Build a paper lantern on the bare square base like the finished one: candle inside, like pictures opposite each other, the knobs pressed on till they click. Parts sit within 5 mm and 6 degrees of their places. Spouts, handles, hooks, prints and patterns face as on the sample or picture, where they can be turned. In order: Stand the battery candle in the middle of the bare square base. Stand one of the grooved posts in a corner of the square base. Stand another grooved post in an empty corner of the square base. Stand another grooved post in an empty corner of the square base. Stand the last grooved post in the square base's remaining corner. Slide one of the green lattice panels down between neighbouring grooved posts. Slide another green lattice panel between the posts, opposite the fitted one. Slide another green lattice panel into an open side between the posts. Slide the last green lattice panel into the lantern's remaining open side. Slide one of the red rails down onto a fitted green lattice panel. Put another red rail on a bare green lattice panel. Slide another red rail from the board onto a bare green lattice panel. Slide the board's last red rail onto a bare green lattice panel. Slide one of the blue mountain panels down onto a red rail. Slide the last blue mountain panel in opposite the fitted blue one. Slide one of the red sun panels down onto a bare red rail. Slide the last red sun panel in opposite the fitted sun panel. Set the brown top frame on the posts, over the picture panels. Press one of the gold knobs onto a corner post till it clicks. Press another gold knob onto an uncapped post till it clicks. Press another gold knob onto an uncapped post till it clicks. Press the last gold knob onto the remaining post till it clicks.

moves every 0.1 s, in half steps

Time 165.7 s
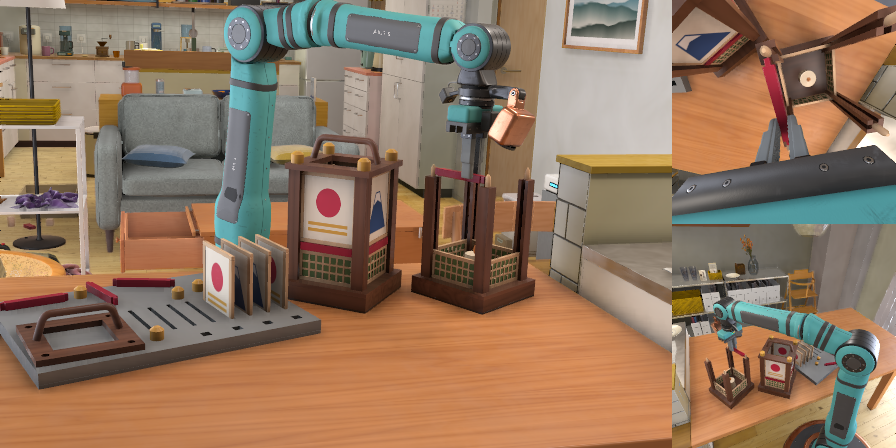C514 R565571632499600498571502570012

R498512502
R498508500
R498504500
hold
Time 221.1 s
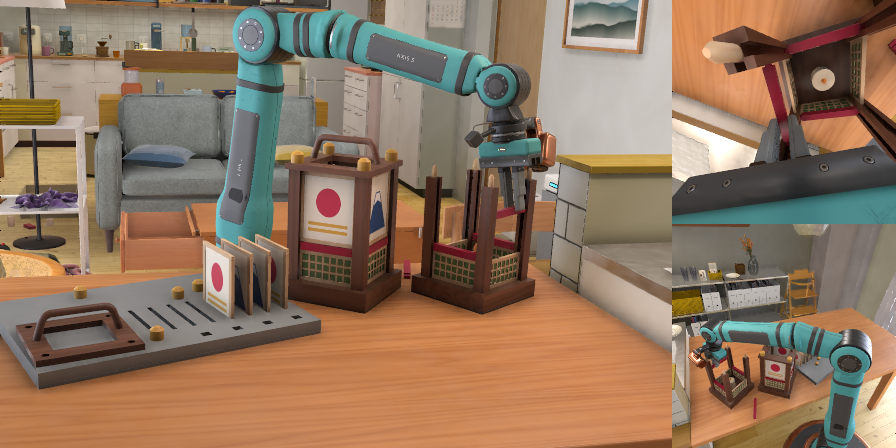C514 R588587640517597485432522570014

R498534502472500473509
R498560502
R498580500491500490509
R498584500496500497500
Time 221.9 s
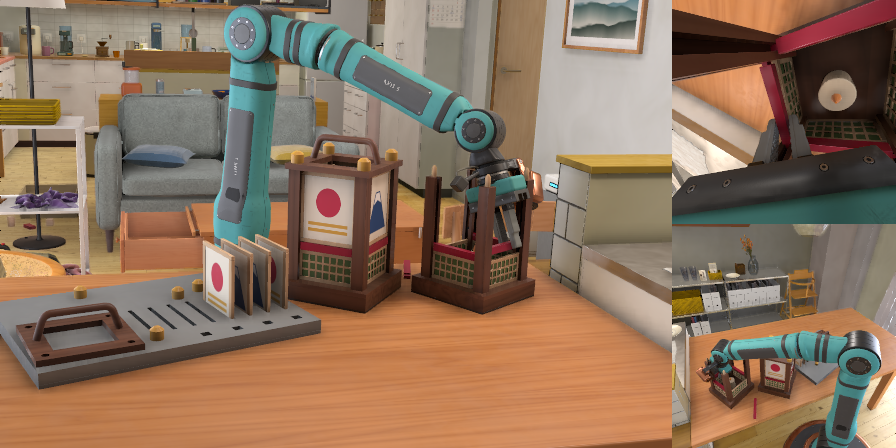C514 R588607640528592473436539566016

R496508501
hold
hold
hold
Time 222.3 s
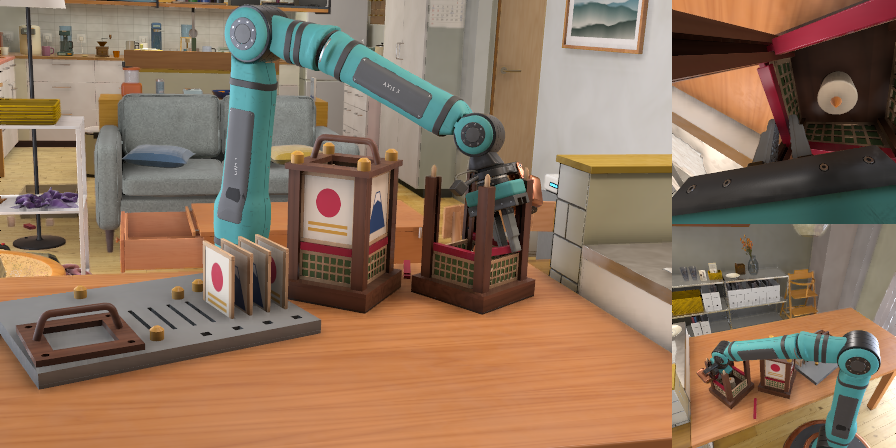C514 R588608640528592473436539566016

hold
R498498502502500500510
R498496502502500500509
hold
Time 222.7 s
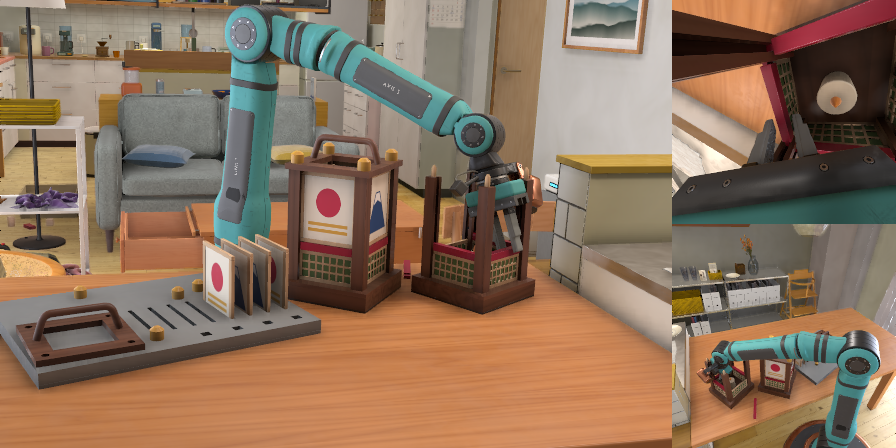C514 R588608640528592473436538566025

R498496500
hold
hold
R498474502
R498448502
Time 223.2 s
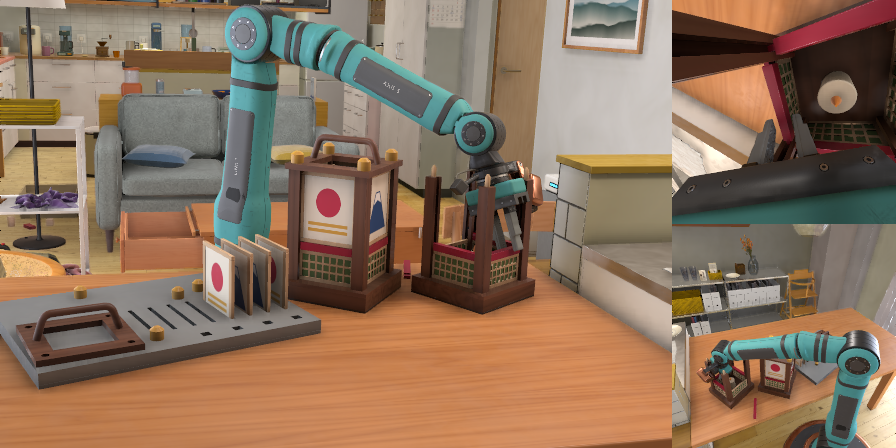C514 R588607640528592474436538566025

R498420502
R498406502
R500402502504500503500
R500406502510500510500
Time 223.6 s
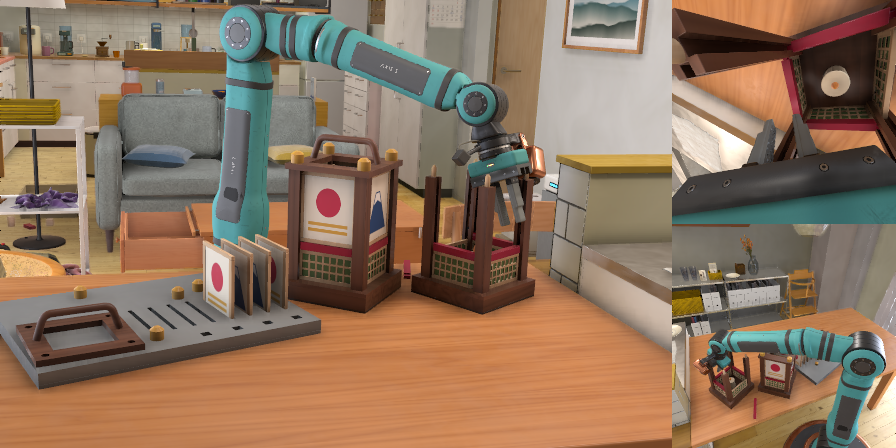C514 R588592640527593474435537567025

R500418502519500519500
R498428502528500527500
R498434502533500532500
R497432504533500532500
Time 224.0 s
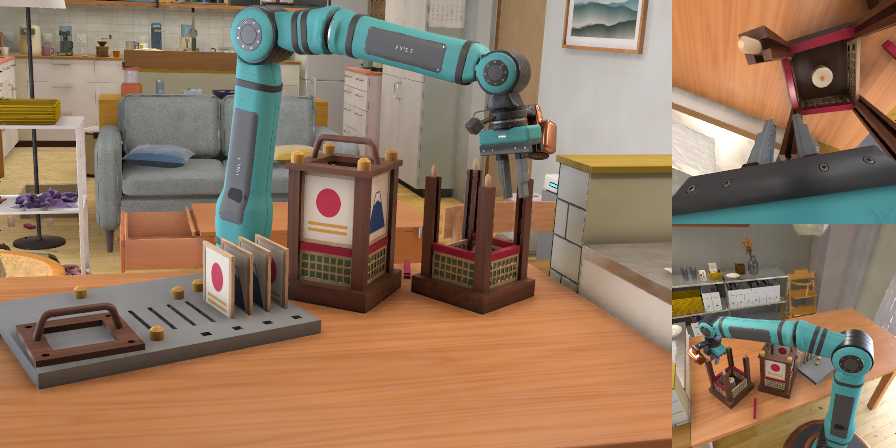C514 R588580640513599489431517571025

R491418505528506527500
R481408505519514519500
R462420506512528510500
R448444507505538505500
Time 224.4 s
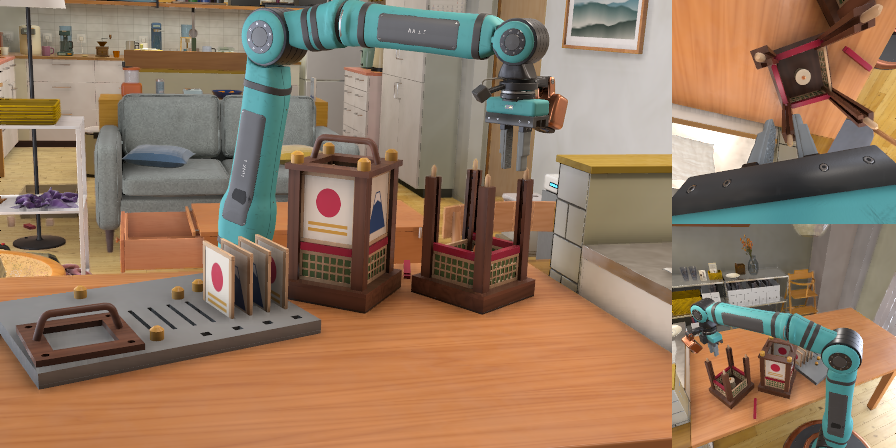C514 R585567641502600500438501578025

R439466510502546502500
R437478510500548502503
R436484509500550500500
R436486509500550500500
